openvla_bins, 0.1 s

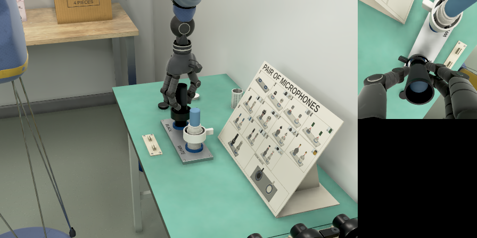R 9 -62 1497, -1 88 48, -77 30 -56, 36, tips 0 -30 176, 15 29 178, -15 29 178. Base. Camera 1576, 0 -88 -48

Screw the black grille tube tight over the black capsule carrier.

128 128 128 128 158 145 55 128 128 128 128 128 128 128 128 128 128 128 128
